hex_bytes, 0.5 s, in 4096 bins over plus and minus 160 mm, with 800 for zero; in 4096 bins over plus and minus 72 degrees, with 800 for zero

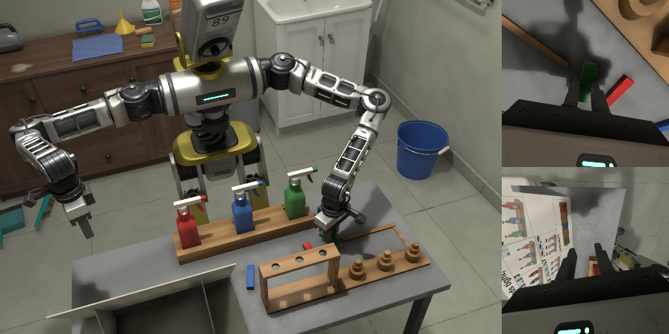R -462 819 714, 1 100 0, -52 0 86, 34. L 176 1067 852, 0 100 0, -74 0 -67, 21. Base. Camera 1101, -4 67 74, 100 6 0

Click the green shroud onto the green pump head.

800800800800800800B087C480B1DE807802872DA6800800800
